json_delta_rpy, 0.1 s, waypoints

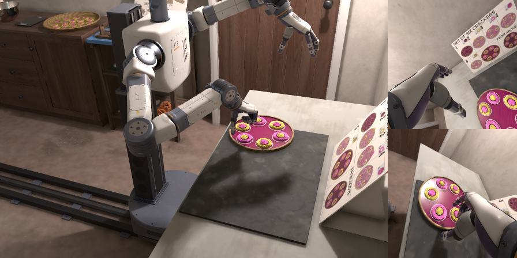R 445 -162 96, 0 1 -100, 50 87 1, 54, tips 16 0 124, 15 94 125, 6 43 74, -10 40 66, -21 39 59. L 600 -15 356, 0 0 -100, -100 0 0, 96, tips 15 12 123, 21 -106 124, 4 -106 125, -13 -107 122, -28 -104 102. Base. Camera 781 -1352 894, -35 76 -54, 92 38 -6

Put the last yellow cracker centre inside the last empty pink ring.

{"right": {"position": {"x": 2.7, "y": -55.8, "z": 37.3}, "rotation": {"roll": 0.1, "pitch": 0.1, "yaw": -0.3}, "grip": 0.57, "thumb": {"thumb_x": -0.1, "thumb_y": -0.4, "thumb_z": -0.3}, "index": {"index_x": 0.0, "index_y": -0.1, "index_z": 0.0}, "middle": {"middle_x": 0.0, "middle_y": 0.2, "middle_z": -0.6}, "ring": {"ring_x": -0.1, "ring_y": -0.1, "ring_z": -0.1}, "little": {"little_x": -0.5, "little_y": 0.0, "little_z": -0.6}}, "left": {"position": {"x": -0.2, "y": -0.2, "z": 0.1}}, "base": {"forward": -0.3, "left": 0.0, "turn_left": 0.0}}
